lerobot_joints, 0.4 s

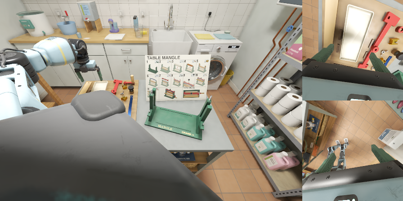R joints 14 116 21 131 121 -85 46, 307 -344 328, -1 0 -100, 0 -100 0, 110. L joints 113 94 -104 63 -86 83 19, 292 767 140, 0 -1 -100, 76 -65 0, 110. Torso joints 473. Base. Head 45 46. Camera 126 57 575, 50 49 -72, 70 -71 0
{"right_j1.pos": 14.1, "right_j2.pos": 116.0, "right_j3.pos": 21.3, "right_j4.pos": 131.2, "right_j5.pos": 121.0, "right_j6.pos": -85.4, "right_j7.pos": 45.6, "right_grip.pos": 100, "left_j1.pos": 113.0, "left_j2.pos": 93.7, "left_j3.pos": -103.8, "left_j4.pos": 62.9, "left_j5.pos": -86.1, "left_j6.pos": 82.8, "left_j7.pos": 18.7, "left_grip.pos": 100, "t1.pos": 473.3, "forward.pos": 0.0, "left.pos": 0.0, "turn_left.pos": 0.0, "pan.pos": 44.5, "tilt.pos": 45.8}

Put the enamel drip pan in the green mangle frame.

{"right_j1.pos": 14.0, "right_j2.pos": 116.0, "right_j3.pos": 21.3, "right_j4.pos": 131.2, "right_j5.pos": 121.1, "right_j6.pos": -85.3, "right_j7.pos": 45.6, "right_grip.pos": 100, "left_j1.pos": 110.5, "left_j2.pos": 93.3, "left_j3.pos": -105.8, "left_j4.pos": 63.4, "left_j5.pos": -84.6, "left_j6.pos": 78.5, "left_j7.pos": 18.7, "left_grip.pos": 100, "t1.pos": 473.3, "forward.pos": 0.0, "left.pos": 0.0, "turn_left.pos": 0.0, "pan.pos": 44.4, "tilt.pos": 45.8}
